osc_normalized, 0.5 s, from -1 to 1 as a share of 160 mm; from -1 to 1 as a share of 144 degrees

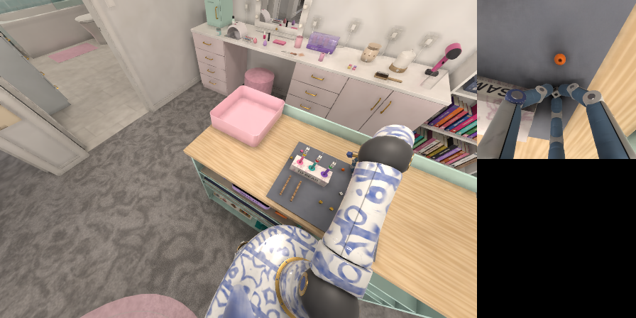R 641 -81 27, 0 -1 -100, 97 -23 0, 13, tips 0 -15 147, 11 6 147, -13 8 147. Base. Camera 0 190 715, 47 31 -83, 55 -83 0

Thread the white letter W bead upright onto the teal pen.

[-0.003, 0.003, -0.004, 0.000, 0.000, 0.000, 1.00, 0.000, 0.023, -0.003, -0.029, -0.014, -0.008, 0.026, -0.016, -0.007, 0.000, 0.000, 0.000]
